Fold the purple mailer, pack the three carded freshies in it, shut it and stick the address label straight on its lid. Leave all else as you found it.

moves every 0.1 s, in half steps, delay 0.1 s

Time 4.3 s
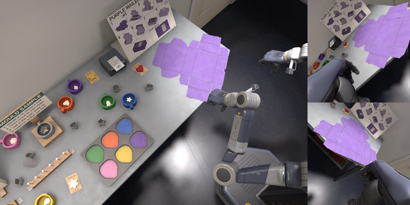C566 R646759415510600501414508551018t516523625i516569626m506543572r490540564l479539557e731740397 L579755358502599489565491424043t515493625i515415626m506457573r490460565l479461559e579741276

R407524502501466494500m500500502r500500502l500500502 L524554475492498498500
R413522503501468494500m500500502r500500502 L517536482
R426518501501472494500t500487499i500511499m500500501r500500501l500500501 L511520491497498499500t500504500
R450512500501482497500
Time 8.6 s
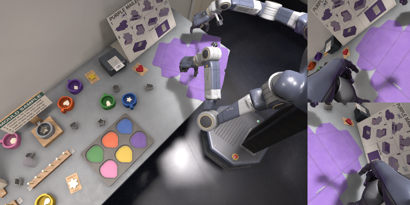C566 R569766485514599509401514497050t515502624i515591626m506543574r490540566l478539560e661733492 L548766415507599485582486445051t515498625i515408625m506457574r490460566l479461560e567746337

hold
hold
hold
R502512499 L500512500
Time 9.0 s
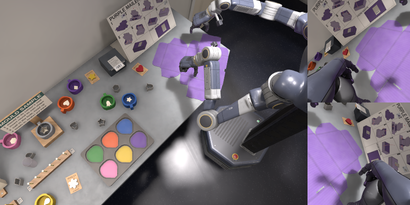C566 R569766485513599509401514497050t515502624i515591626m506543574r490540566l478539560e661733493 L548766415507599486582486445051t515498625i515408625m506457574r490460566l479461560e567746337

R500528500 L501528502
R499554498 L499554503
R498576497 L497574502
R498580497 L498580501500502500500e531526485
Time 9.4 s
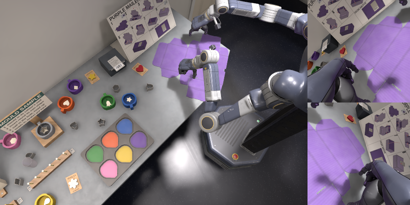C566 R568777485514599509401514497050t515502624i515591626m506543574r490540566l478539560e663738490 L548777416507599485582486445051t515498625i515408625m506457574r490460566l479461560e572751335

R499574498 L499574503
R499560498 L501560502
R501544494e500510493 L505544504
R501524487e499504496 L507524507
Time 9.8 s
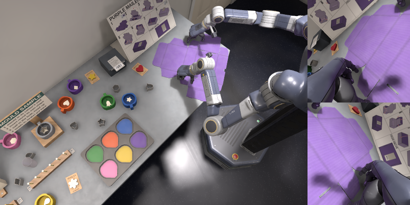C566 R567791484514599509401514497050t515502624i515591626m506543574r490540566l478539560e664743487 L548791416507599485582486444051t515498625i515408625m506457574r490460566l479461560e577755333

R504508485 L509508513
R513506487499506498500 L509506513499504498500
R526506495501512497500 L504506514499510498500
R542506501501518497500 L501506519499518498500
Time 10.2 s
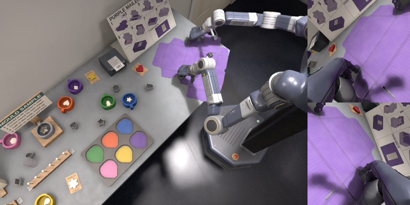C566 R569791482512599509401512501052t515502624i514595625m506543574r490540566l478539560e666745486 L548791419505599486580488442050t515498625i513409625m506457574r490460566l479461560e577755335

R555506504499524496500 L499504524498524497500i503498501
R560506503498528497500i502495501 L502504528498528497500
R560506503499528496500i502494501 L504506531498530497500
R560506501499526496500i501493501 L506506534498530497500i503497500e475482517
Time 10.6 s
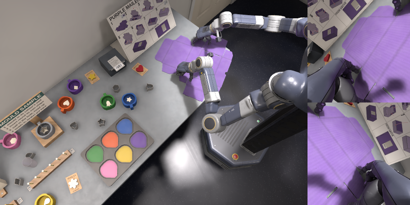C566 R581791483513599506403512520052t515502624i516596625m506543574r490540566l478539560e676750484 L548791425502599485568487428050t515498625i514410626m506457574r490460566l479461560e573753337

R558506497499524496500 L508506538499528498500e476482521
R548506497499520496500i500492501 L508506531499520498500i504496500
R537506497499514496500e520506494 L509506521498514497500
R522506500i500493501e508500502 L507506510
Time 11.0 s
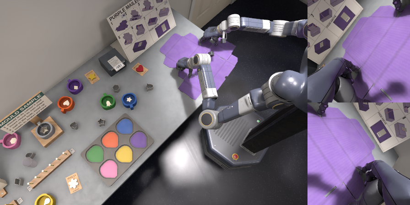C566 R591791482514599504407511534051t515502624i515593625m506543574r490540566l478539560e684755481 L548791431499599485556488418051t515498625i516408626m506457574r490460566l479461560e570750340

Ri500493500e499498503 L504506502i502497499
R504498509 L497504492
R501490516497502495500 L493498483
R502468521493504497500 L495472482497504499500
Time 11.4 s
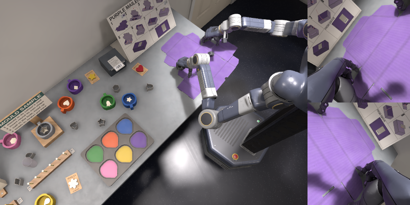C566 R591791484515599503407513535048t515502624i515587625m506543574r490540566l478539560e684754482 L547791430500599484555487418052t515498625i518406625m506457574r490460566l479461560e570750339

R503452522487504502500i500503500 L506448484498508504500
R503462522477506506500i500505500 L537456490499516513500i498502501
R501482523469510508500 L568482493501524519500e506502487
R499494524466512510500 L582498496500528522500i498502500
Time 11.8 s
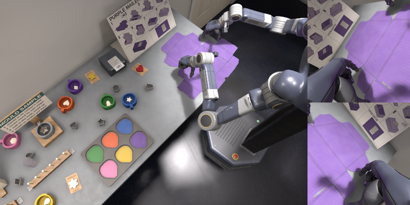C566 R591784488512598486408516537050t515502624i515591625m506543574r490540566l478539560e684752484 L554784428490598485546491412051t515498625i516407626m506457574r490460566l479461560e569749336

R497498524465512509500i500501500 L583502498500530522500
R497502524465510509500 L582502496500530522500
R496502522466510510500 L580502495500530522500
R497502521466512510500 L580504495500528522500e502500503
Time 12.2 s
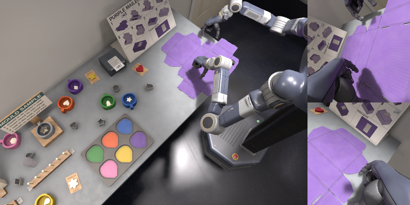C566 R589783493503592460410520539050t515502624i515591625m506543574r490540566l478539560e684753483 L571784427470595489526497403051t515498625i515408625m506457574r490460566l479461560e573751333

R497502521467512508500 L582504496500528522500
R497502521467510508500 L582504496498530523500
R497502521465510509500 L580504495498530523500
R496504519465512509500 L580504495500528522500
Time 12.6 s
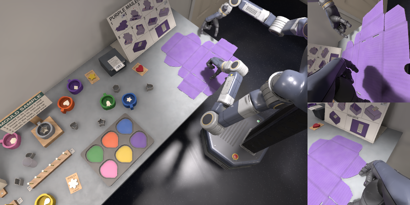C566 R588783497493577437412525541050t515502624i515591625m506543574r490540566l478539560e682752483 L588784427452588498504499400051t515498625i515408625m506457574r490460566l479461560e572752337

R498504518468512509500 L580504495499528520500
R498502518468512509500 L579504493499530520500
R496504519465510509500 L579504493500530522500
R496504519465510509500 L578504494500528522500
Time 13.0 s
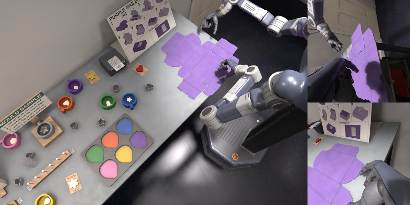C566 R586784501481555418414531541050t515502624i515591625m506543574r490540566l478539560e679752483 L608785426438578512479498402051t515498625i515408625m506457574r490460566l479461560e573754345

R497504517468512509500 L573504495501528519500
R499502513476510507500 L557504496501522516500
R500502507482506505500 L538502496501514512500
R499500503 L519500497
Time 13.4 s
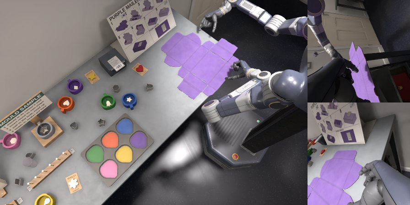C566 R585784504474539412415534540050t515502624i515591625m506543574r490540566l478539560e676751483 L618785426432571521466495406051t515498625i515408625m506457574r490460566l479461560e576756353

hold
hold
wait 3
R499500496 L501500497
hold
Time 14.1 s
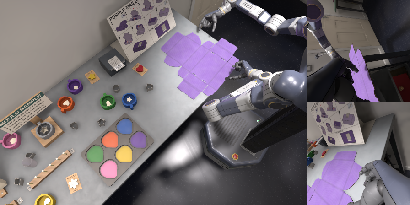C566 R585784504473539412415534540050t515502624i515591625m506543574r490540566l478539560e675751483 L618785426432571521466495406051t515498625i515408625m506457574r490460566l479461560e577757353

hold
hold
L498510497500502500500
L494522494500504500500
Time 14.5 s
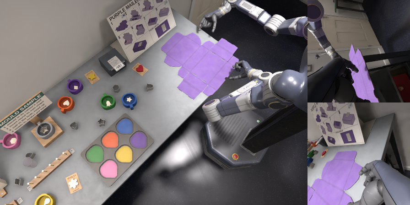C566 R585784504473539412415534540050t515502624i515591625m506543574r490540566l478539560e675751483 L618786426433571521465495406051t515498625i515408625m506457574r490460566l479461560e576756353

L493528493
L496528493500502500500
L498524497
L499518498
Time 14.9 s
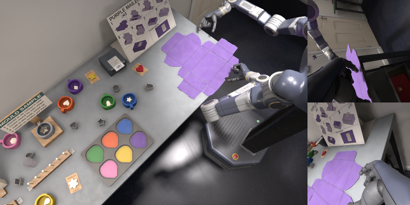C566 R585784504473539412415534540050t515502624i515591625m506543574r490540566l478539560e675751483 L617792425433571523463495407051t515498625i515408625m506457574r490460566l479461560e573754352

L501516497
R501498497 L499514498
R494500492499498498500e496492508 L499510498
R486502483499494498500 Li502501501
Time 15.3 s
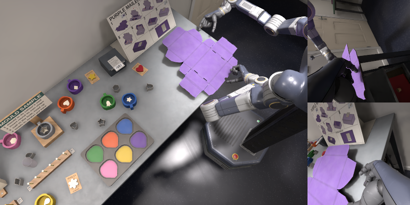C566 R585784504474538412415534540050t515502624i515591625m506543574r490540566l478539560e675750484 L617795425433571523463495407051t515498625i514408625m506457574r490460566l479461560e573754352

R473502470500490500500
R463502462501486502500
R469500468501490502500 L501500497
R481500479500494500500 L501498497
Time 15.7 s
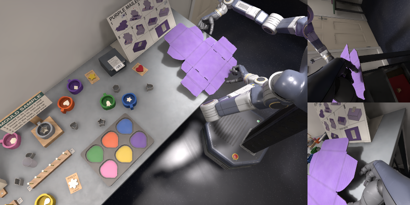C566 R579785497481538410412534533050t515502624i515591625m506543574r490540566l478539560e669748484 L617795425433571523463495407051t515498625i514408626m506457574r490460566l479461560e573754352

R493498490 L502490499i502501500
L502482499
L501474497
L498468501500502500500
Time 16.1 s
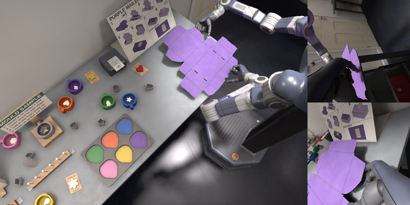C566 R577785496483538409411534531050t515502624i515592625m506543574r490540566l478539560e668748484 L617792425433571523463495407051t515498625i516409626m506457574r490460566l479461560e573754352

L486470514502508499500i500499500
L472476530503514498500i499499500
L460486541505518497500
L456496546506520498500i499500500
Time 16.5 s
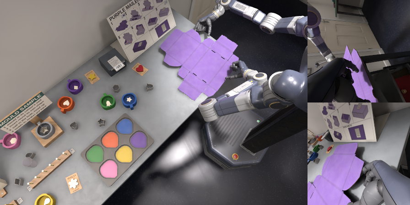C566 R577785496483538409411534531050t515502624i515592625m506543574r490540566l478539560e668748484 L613786430436571529456497410051t515498625i516408626m506457574r490460566l479461560e567747351

L453500548506520498500
L454500547507522496500
L462506540507518496500
L472516530505514497500
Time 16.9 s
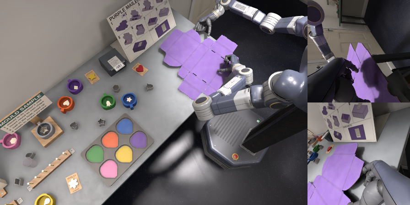C566 R577785496483538409411534531050t515502624i515592625m506543574r490540566l478539560e668748484 L603787442443571541443502418051t515498625i515408626m506457574r490460566l479461560e559736348

L485522517
L496526505
L502528499500502500500
R502498496 L502524496t501499500
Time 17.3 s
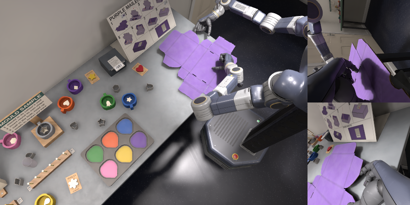C566 R577785496483538409411534531051t515502624i515592625m506543574r490540566l478539560e668748484 L600792445445571545439503421052t513499624i515408626m506457574r490460566l479461560e559737347

R501496487498496504500 L501516497t504498500
R504494478496492505500 Li500501500
R508492466493484507500i500499501 Lt506491501i501508500m500500498r500500498l500500499
R514490457494478509500 Lt507484501i502514500m500500497r500500497l500500497
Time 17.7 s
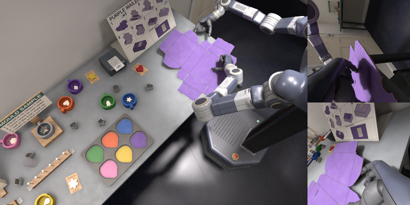C566 R578784493485536408409533527051t515502624i514593625m506543574r490540566l478539560e668749483 L600793445445570545439503421053t509500623i514409625m506457574r490460566l479461560e560738347

R520492458499472510500i501498501 Lt507486502i502511501m500500497l501500497
R527494465504468509500 L498508497t507490501i501508500m500500497r500500497
R529494468506466508500i502496500 Lt507495501i501504500m500500497r500500497l501499497
R529494468507466510500 Lt507497501i501502500m500500497
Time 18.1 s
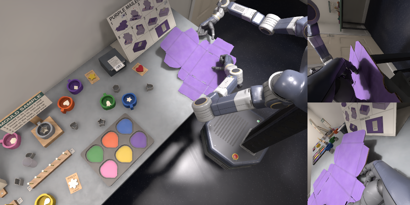C566 R585783484506536407403526504052t515502624i514594625m506543574r490540566l478539560e666748483 L600793445445570545439503421045t507495624i514413625m506457570r491460562l479461556e560738347

R527496472511468512500i502495500 Lt508498501i501501500m500500497r500499498l500499498
R528500477518472512500i501500500 Lt507499501i501500500m500500499
R528498477522478512500i499501500e526510502 Lt507500501i501499500m500500501r499499501l500500501
R528494477525482512500i499502500 Lt507502501i501497501m500500502l500501502
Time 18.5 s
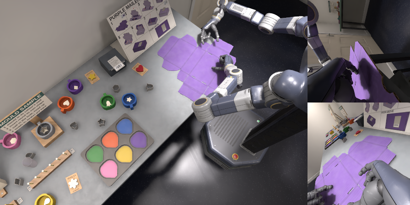C566 R590783479520546414403519487050t515502624i516590625m506543574r490540566l478539560e668749483 L600793445445570545439503421044t508494624i514413625m506457568r491459560l479460554e560738347

R524488479528486510500 Lm500500503r500500502
R522484478530492506500 Li501497500r500500502l500500502
R527486475529496504500 Lt507502500m500500502
R532490469525496505500 Lr500500502
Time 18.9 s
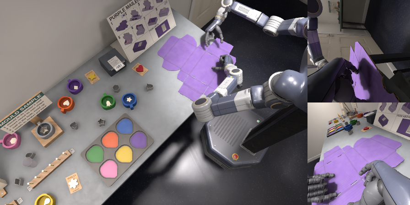C566 R596781475524565428403516482050t515502624i515591625m506543574r490540566l478539560e677754481 L600793445445570545439503421045t508494624i514412626m506457571r490459563l479460557e560738347

R536500467519496504500 L499508498m500500501l500500501
R534508468514498503500 Lm500500501
R528512474508498502500
R519512482 Li501498500m500500501
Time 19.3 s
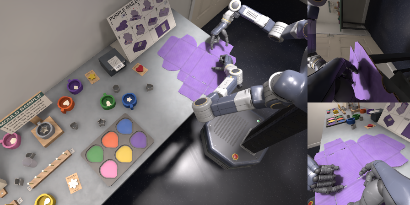C566 R603782469523575438403515483050t515502624i515591625m506543574r490540566l478539560e685759475 L600793445445570545439503421046t508495624i514411625m506457572r490459564l478460558e560738347

R511508491
R502502499
R493494504 Lt507503501
R486488512497500499500
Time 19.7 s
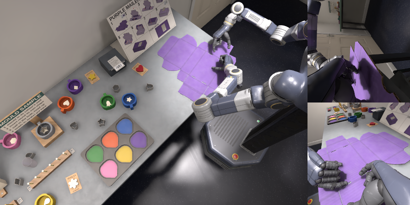C566 R605784467523575439403515482050t515502624i515591625m506543574r490540566l478539560e685760474 L600793445445570545439503421046t508495624i514411625m506457573r490459564l478460558e560738347

R477486520493502497500
R472486523492502498500
R472492523490502499500
R476498521487502499500e474476522
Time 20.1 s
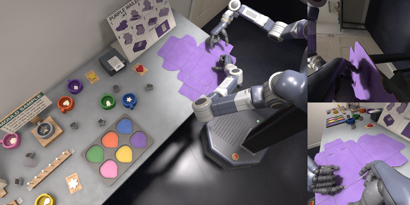C566 R600781472524572435403516482050t515502624i515591625m506543574r490540566l478539560e680756479 L600793445445570545439503421046t507495624i514411625m506457573r490459564l478460558e560738347

R479502519484502498500
R484506516483504497500
R486508512485504496500
R488506511486502497500
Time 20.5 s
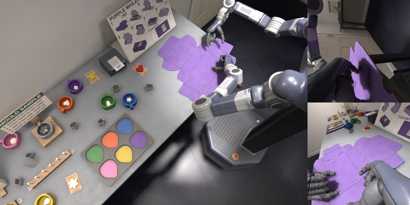C566 R595782476524563426403516482050t515502624i515591625m506543574r490540566l478539560e674752482 L600793445445570545439503421046t507495624i514411625m506457573r490459564l478460558e560738347

R491506508484502498500
R493508507484504498500
R493508504489502498500
R495506503492502498500
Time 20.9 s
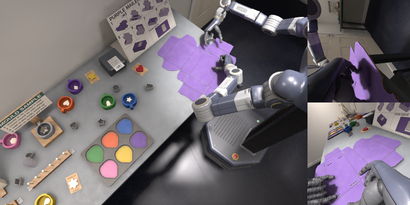C566 R593783477523554419403515482050t515502624i515591625m506543574r490540566l478539560e670750483 L600793445445570545439503421046t507495624i514411625m506457573r490459564l478460558e560738347

hold
hold
hold
R504496507499504498500 L502508499500502500500
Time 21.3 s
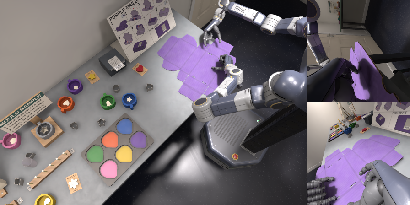C566 R593783478523551417403515482050t515502624i515591625m506543574r490540566l478539560e669749483 L600793445445570545439503421046t507495624i514411625m506457573r490459564l478460558e560738347

R508492519498510497500 L506506498500504500500
R511488531496516493500 L512506499501508497500
R513486537493522493500 L517504501501512497500
R512488533494520494500 L514504500499510498500
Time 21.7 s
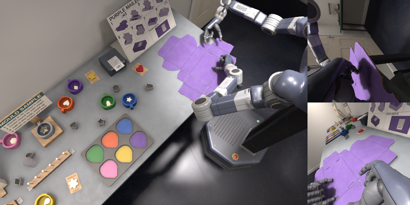C566 R594781483517548414402519491050t515502624i515591625m506543574r490540566l478539560e672749484 L602793446447570548436503424047t508496624i514413625m506457573r490459564l478460558e559737347

R508492523498514497500 L513502498499508498500
R502496518498512497500 L509492499
R495502518497514495500 L507482496499500498500
R489506524496522493500 L514472481498490501500t504500500
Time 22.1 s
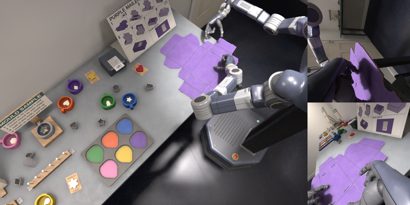C566 R595780488508545411402522502050t515502624i515591625m506543574r490540566l478539560e674750484 L604792446450571549432503427049t513497625i515410625m506457573r490459564l478460558e558734349

R486506533496528493500 L527468465497482502500t501501500i500498500m500500502r500500502l500500501e511520505
R486508536494532494500 L539480450495474503500e527544508
R484508537493534493500 L545492441495468503500e544564509
R483510535494534492500 L545496441496468505500
